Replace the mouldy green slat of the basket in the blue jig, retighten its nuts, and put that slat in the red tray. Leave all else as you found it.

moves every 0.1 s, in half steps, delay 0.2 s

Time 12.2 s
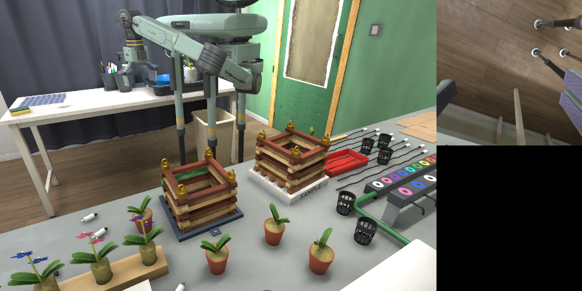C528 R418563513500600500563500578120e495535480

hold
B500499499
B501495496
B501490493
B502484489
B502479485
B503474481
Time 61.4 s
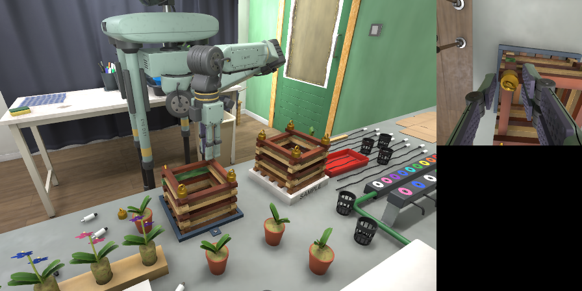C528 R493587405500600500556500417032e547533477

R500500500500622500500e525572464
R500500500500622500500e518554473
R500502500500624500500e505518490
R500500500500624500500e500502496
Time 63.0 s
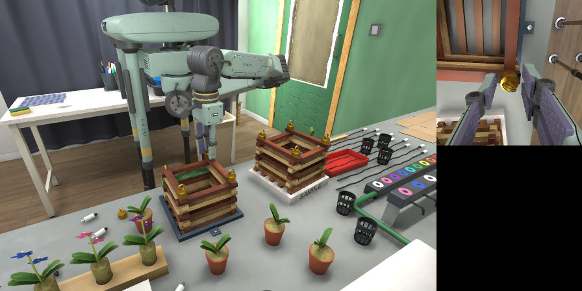C528 R493587404500600500459500591032e551545472

R500500500500624500500e500500500
R500500500500624500500e500498502
R500500500500624500500e500498500
R500500500500624500500e498494502
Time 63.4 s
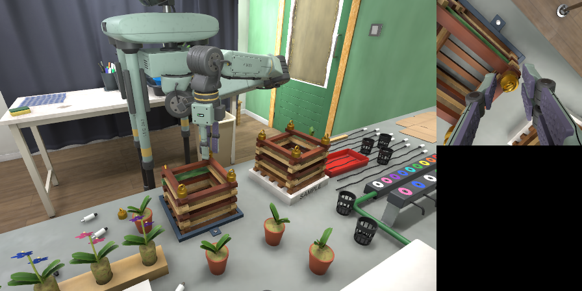C528 R493587405500600500544500590032e551546471

R500500500500626500500e498498498
R500500500500624500500e502508496
R500500500500624500500e503516490
R500500500500618500486e503516490
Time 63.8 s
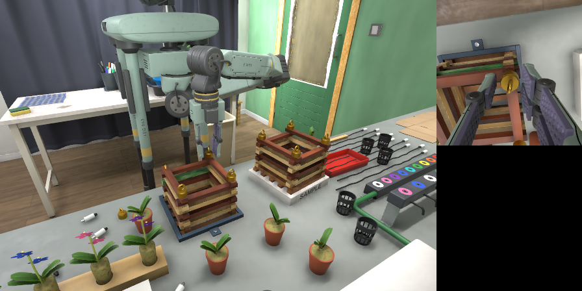C528 R493587405500600500597500524032e551545471

R500500500500574500500
R500500500500522500500
R500500500500458500500e493472515
R500500500500406500500
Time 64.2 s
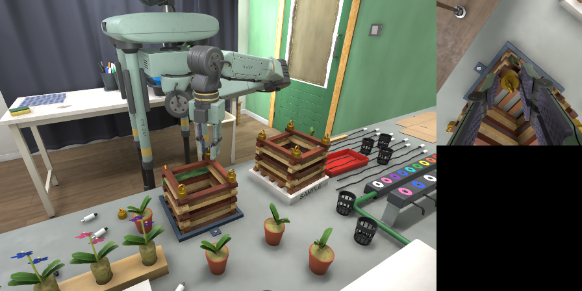C528 R493587405500600500591500459025e552548470

R500500500500380500500
R500500500500374500500e484456521
R500500500500376500500e489474511
R500500500502374500500e494484506
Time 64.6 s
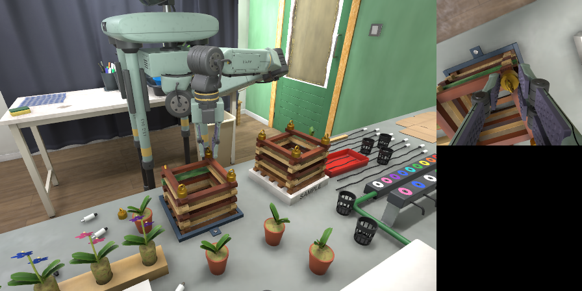C528 R493587404500600500598500521022e549540474

R500500500502376500500e496492500
R500500500500376500500e502506496
R500500500500374500500e502504498
R500500500500374500500e500500498
